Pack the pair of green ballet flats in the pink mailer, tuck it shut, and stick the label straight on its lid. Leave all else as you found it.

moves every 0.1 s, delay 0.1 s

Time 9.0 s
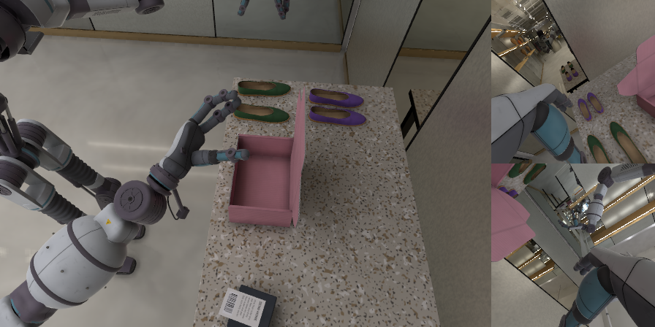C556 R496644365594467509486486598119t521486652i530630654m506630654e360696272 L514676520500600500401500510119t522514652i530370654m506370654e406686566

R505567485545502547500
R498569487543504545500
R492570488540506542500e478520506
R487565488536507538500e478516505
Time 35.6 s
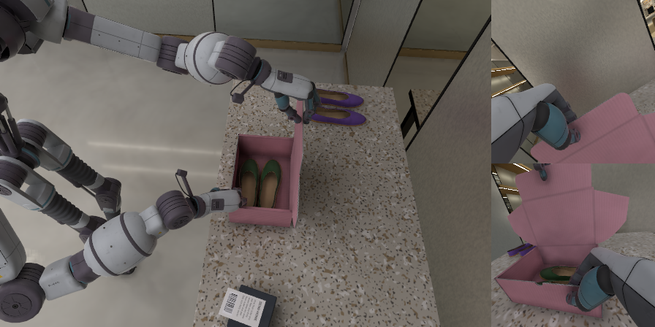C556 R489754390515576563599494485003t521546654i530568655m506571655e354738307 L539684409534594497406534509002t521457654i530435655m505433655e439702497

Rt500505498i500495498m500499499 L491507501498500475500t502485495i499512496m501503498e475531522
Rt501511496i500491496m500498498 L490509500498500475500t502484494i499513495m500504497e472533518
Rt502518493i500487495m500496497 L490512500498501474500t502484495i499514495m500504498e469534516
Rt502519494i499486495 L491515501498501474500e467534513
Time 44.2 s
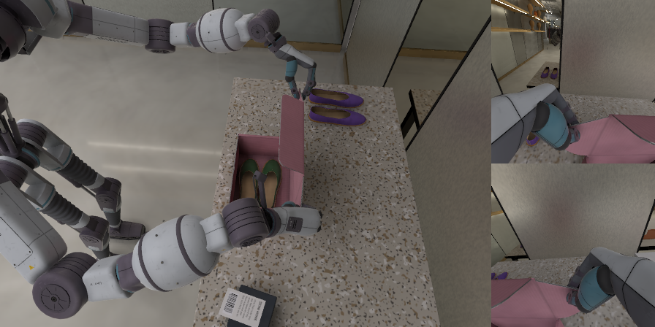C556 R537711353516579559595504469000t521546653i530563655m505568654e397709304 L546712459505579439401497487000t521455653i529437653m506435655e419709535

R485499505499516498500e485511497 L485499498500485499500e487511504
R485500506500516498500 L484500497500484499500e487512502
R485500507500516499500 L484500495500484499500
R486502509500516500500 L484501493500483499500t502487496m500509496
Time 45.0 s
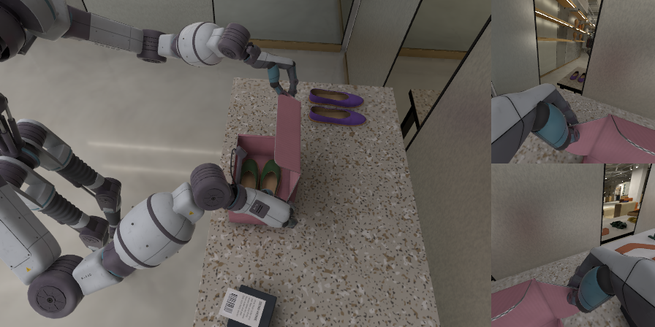C556 R526710356542579544572500431000t521547653i530564655m505569654e389719307 L535712458533579448416500446000t521455653i529437653m505435655e410720533

R487501522500516500500 L483501482501484500500
R487501526499516500500i499488495m500497499 L483502477500484500500e506511472
R488501530499516499500 L483501473500484500500e507510469
R488502532499515499500 L483503471500484499500i500508497m501504498e507511466
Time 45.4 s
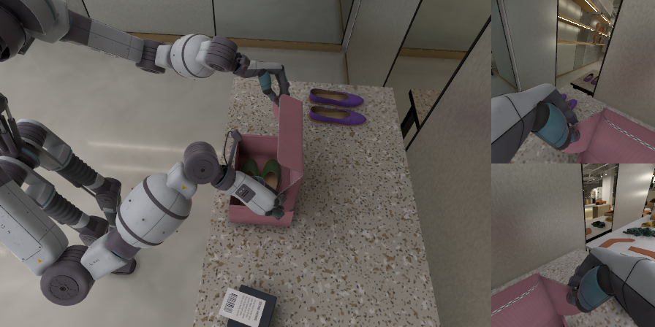C556 R521710363552578534555500416000t522547653i530566655m506566653e391725316 L529712452544578457430500429000t522455653i529435654m505438654e410726524

R489503532499514498500 L484504471501486498500
R488506527499511496500t500512496e504511524 L483507475501489496500i500509497m500500499
R486510521498507493500e492512512 L482511482501493493500
R482515512498503489500e477516499 L479516490500497489500t497488496m499500500
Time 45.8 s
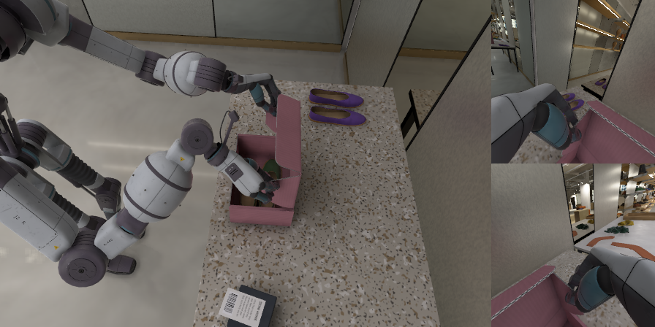C556 R517711374561576522537497407001t524545654i530567656m506565652e394730327 L523712443556576467446503416000t525456653i530432655m506441652e411730512

R478519507497500486500e466519489 L476520496500500487500
R477522504496498485500e459519483 L476523499501502485500
R478524503496497485500e458516482 L478525500502503485500
R480525503496497485500e458513483 L480527500502504484500t495488496m501500500
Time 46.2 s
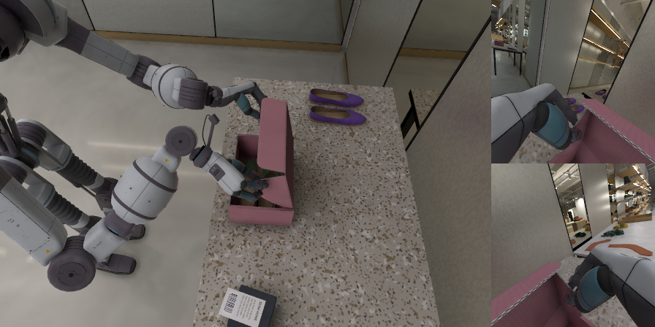C556 R510716376573567517532489406002t525544654i530567656m506565652e382737325 L516717442568567469451511414000t525455653i530431655m505441652e400737517

R481527502496497485500t497516495i499486495 L481529501502504484500
R482529501495497485500 L482531501502504485500
R484531501494497485500 L484533501503503485500e467508518
R486532500494497485500 L487534501503503485500e472506515
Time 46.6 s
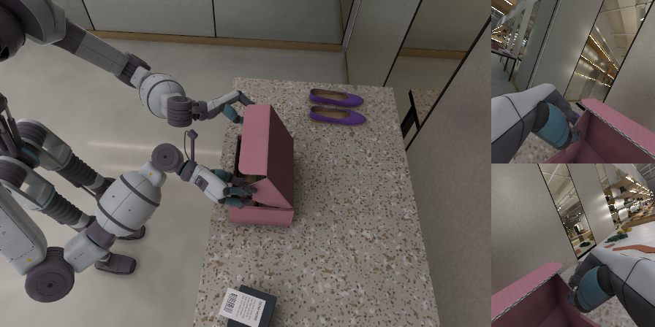C556 R502725376586548515530475408002t525544654i530567656m506565652e366742319 L507726444582548469453525415000t525455653i530431655m506441652e384742525

R488531500494497486500 L489533501504503486500e476504512
R491528501494497489500 L492529501504502488500e481504507
R494521501495498492500 L495522500503502492500t494489496
R497514501497499495500 L498516499502502496500
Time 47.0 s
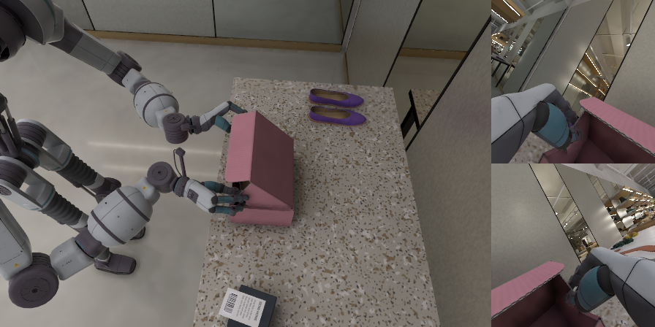C556 R496736375594531514526462411002t525544654i531568656m506565652e355744317 L502737445590531469458538417000t525455653i530431656m506441652e374744530

hold
L501505498502501500500
hold
hold
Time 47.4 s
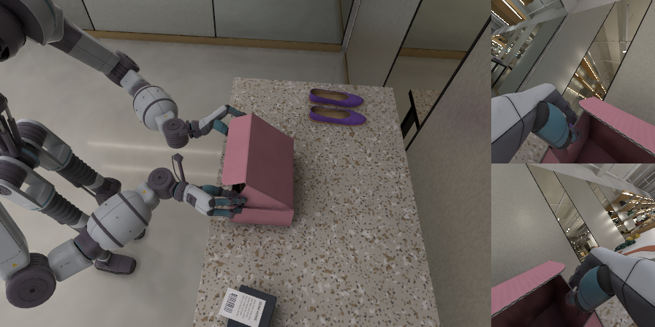C556 R496739375595527513524459412002t524544654i530568656m506565652e353745317 L501740445591527468459541418000t525456653i530430656m506441652e372745531

Rt496515495 L501500499t495492497i500509497
L501497500t498497499i500503499
L496495502t501500500i500499500
L488494503t501500500m500499500
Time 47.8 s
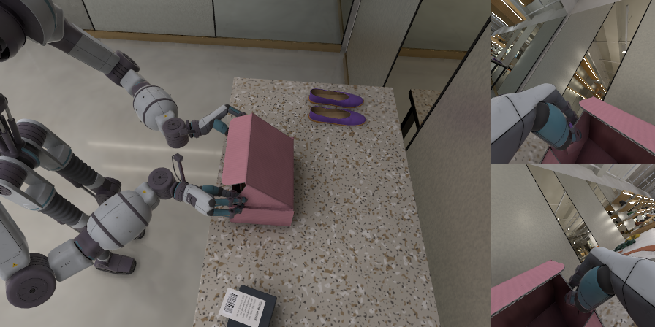C556 R496738375595527513524459412002t525544654i531568656m506565652e353745317 L501739446591527468459541418001t524456653i530430656m506441652e372745531

L473492509t500501500i500499500m500498500e485495518
L462490515501501502500e478491529
L462487523504504506500t500503499i500498499m500496500e479480544
L471482528508508511500t498506500i500494499m500488501e485469552
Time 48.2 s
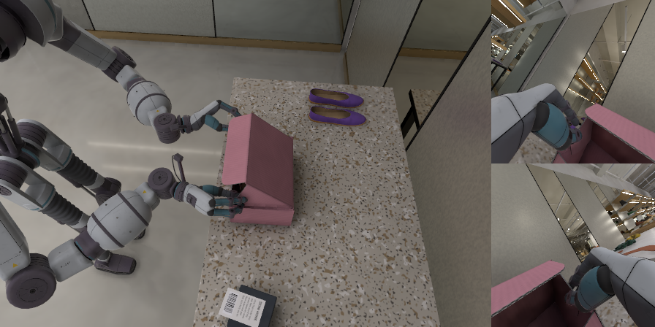C556 R496738375595527514524460412002t525544654i531568656m506565652e353745317 L492736449590529468458541419004t525458653i530428656m506439652e367743538

L487474528513512517500t498509500i500491499m500486501e499458556
L499468523515515521500t497511500i500490499m500486501e517446555
L509465512516517522500t498511500i500490500m500485502e536442546
Rt495515495 L512467501516516522500t499511500i500490500m500485501e546445531
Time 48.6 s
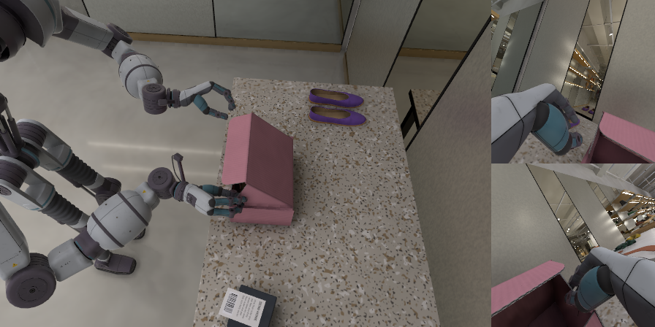C556 R496738375595527514524459412002t524544654i531568656m506565652e353745317 L484727459576552461438542433024t523466653i530420654m506425653e366727559

L514471493516516522500t499511500i500490500m500486501
L516471486515515521500t500511500i500489500m500488500
L517475480514514521500t500511500i500489500m500489500
L517477475514514521500t500512500i500489500m500489500
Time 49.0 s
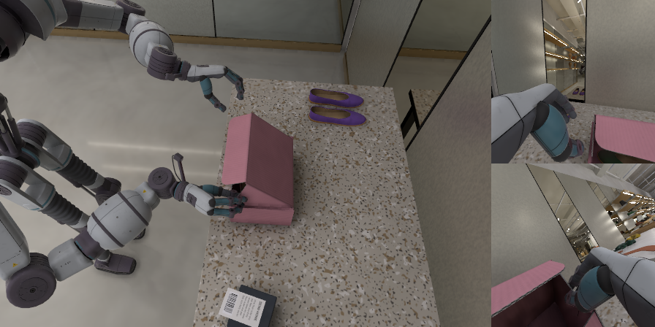C556 R496739375595527513524459412002t524544654i531567656m506565652e353745317 L488716457549579462415532458052t521480653i530407654m506407654e386708566

R501502500499499501500 L519477471515515521500t500512500i500489500m500489500
L521479468515516522500t500512500i500489500m500489500
L526486459515516522500t500511500i500489500m500489500e570475448
Rt494515495 L530494449516516523500t500511500i500489500m500489500e570475434
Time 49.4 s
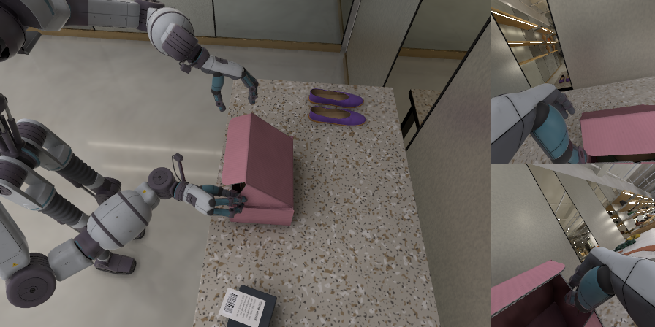C556 R496739375595527513524459412002t524544654i531567656m506565652e353745317 L494708446516595474402512482081t521494653i530393655m506393654e411699554

L531505444515515521500t500507500m500492500e563478427
L529511445513514518500t500502500
L519521459510510513500t500499500
L509524475506506508500t500498500
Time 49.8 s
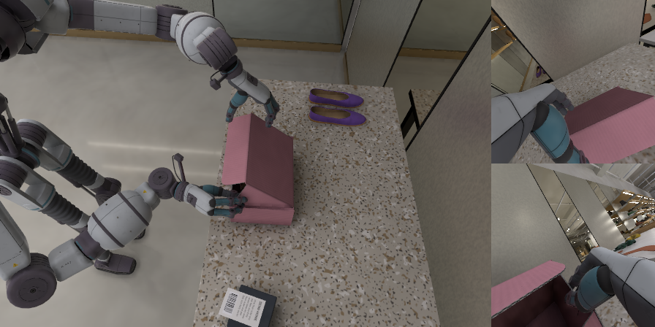C556 R496739375595527513524459412002t524543654i530567656m506565652e353745317 L503708429487599492401487501102t521505653i530382655m506382654e436690526

L502523491503502503500
L499519499
L498511501
hold
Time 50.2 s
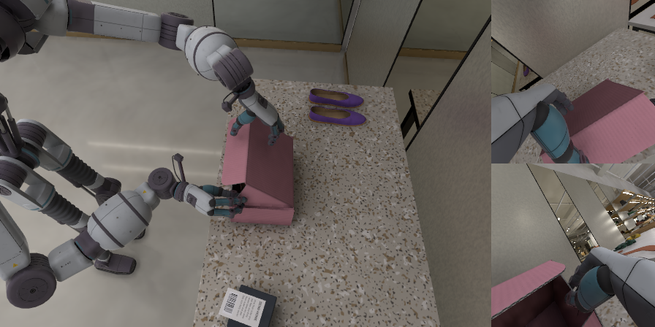C556 R496739375595527514524459412002t524543654i530567656m506565652e353745317 L506717420476597503403475507101t521503653i530382655m506382654e439691517

hold
Rt493516494
hold
R500500501t495510497i499491497 L499503500t500498500i500503500m500502500
R500497500t499502499i500498499 L496511502499500498500t500495500i500506500m500506500
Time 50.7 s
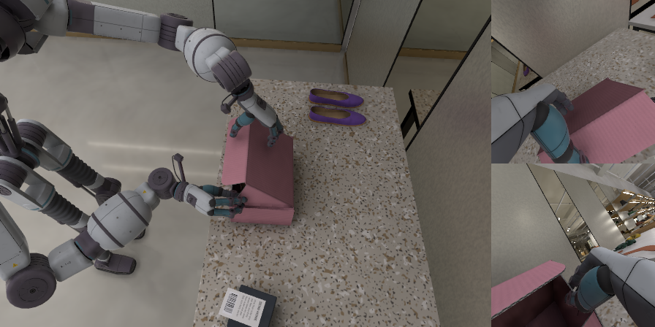C556 R496739375595527514524459412002t524543654i530567656m506565652e353745317 L505718420476597502403476507101t521503653i530382655m506382654e438692518

R499494499t500499500i500501500 L493516503499500495500t500492500i500509500m500509500
R495492498m500501500 L494514503499500494500t500490500i500510500m500511500
R486491497t500500499i500501500m500502500e493495490 L496509502500500492500t500502500i500511500m500511500
R473492494t500500499i500501500e483494484 L496511501500499489500i500506500m499511500
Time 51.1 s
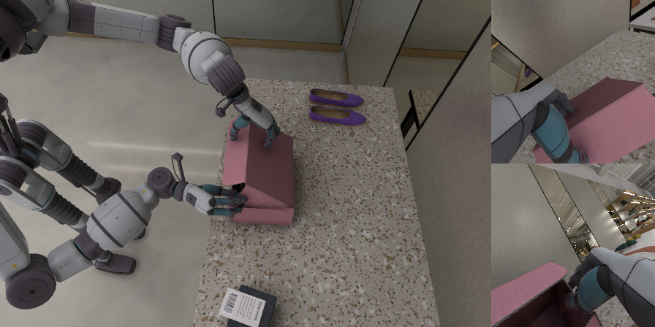C556 R495737375595528514525459412006t524540654i530569656m506565652e352745316 L504723420482598501402482508087t522496653i530390654m506388654e435695521

R463493490499500501500t500498499i500504499m500504500e475493479 L495513500499499485500t499500500i500501500m499500500
R459495483496499503500t499496499i500508499m500509501e470488472 L494514500499500483500t500490500i500501500m500497500
R464497477491499506500t498493500i500512499m500513502e473481465 L496513500499500482500t500490500
R477497471486498510500t498492500i500512500m500514502e483473461 L498512500499500482500i500503500m500501500
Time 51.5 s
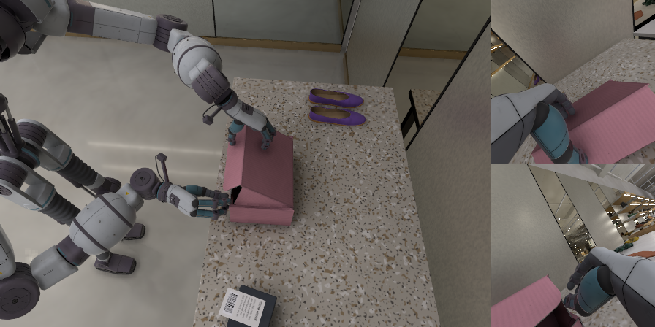C556 R482735371594530514526458413012t524538653i530572655m506570652e343741308 L503727421501600500400501507082t521496653i530396655m506393655e430700526

R489499470483498513500t498491500i500511500m500513501e493471463 L499513500499500484500t501494500i500504500m500503500
R497499476485499511500t499490500i500510500m500512501e500475471 L500511500499500487500t501494500i500504500m500504500
R500500486491499507500t499489500i500511500m500512500e502485484 Lt501494500i500504500m500503500
R500500495496500503500t500489500i500511500m500511500 L502504501500500497500t501494500i500503500m500503500
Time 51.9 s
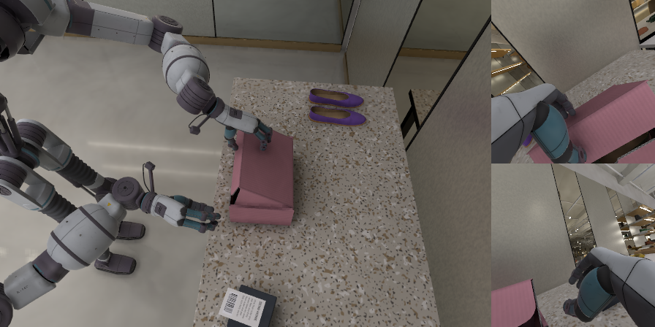C556 R475734360589546508535446424038t522528653i530587655m506587654e339731293 L503731420522598498403522507073t521490653i530400655m506395655e425705531

R500500500499500501500t500489500i499511500m500511500 Lt500494500i500504500m500503500
Rt500492500i499508500m500508500 Lt500493500m500503500
Ri500505500 Li500504500m500503500
Rt500499500 L500500500t500493500
